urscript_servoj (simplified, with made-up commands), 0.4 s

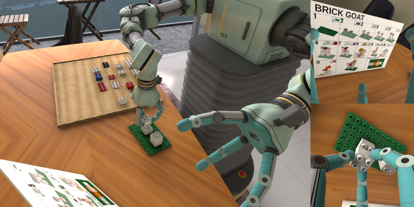R joints 82 6 -91 87 -132 107 132, 480 46 816, 0 -1 -100, -9 100 -1, 31, tips 0 -22 146, 21 12 146, -21 12 146. L joints -37 98 38 130 -161 54 24, 539 399 1049, 92 -2 -39, 30 -57 76, 142, tips 0 82 147, 71 -41 147, -71 -41 147. Torso joints 288. Base. Camera 718 524 1345, -38 -66 -65, -88 47 4
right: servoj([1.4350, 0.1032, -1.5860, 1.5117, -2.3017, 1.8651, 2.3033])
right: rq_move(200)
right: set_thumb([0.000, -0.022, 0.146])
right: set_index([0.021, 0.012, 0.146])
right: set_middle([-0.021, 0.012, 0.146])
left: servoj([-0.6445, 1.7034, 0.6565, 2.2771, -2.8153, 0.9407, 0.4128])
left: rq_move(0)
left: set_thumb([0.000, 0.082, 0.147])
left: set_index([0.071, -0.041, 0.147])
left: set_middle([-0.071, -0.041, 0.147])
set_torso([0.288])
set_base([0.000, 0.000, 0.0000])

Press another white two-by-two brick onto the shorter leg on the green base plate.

right: servoj([1.4046, 0.0894, -1.5950, 1.4978, -2.3196, 1.8400, 2.3134])
right: rq_move(226)
right: set_thumb([0.000, -0.010, 0.141])
right: set_index([0.005, 0.003, 0.137])
right: set_middle([-0.004, 0.003, 0.138])
set_base([0.000, 0.000, 0.0004])
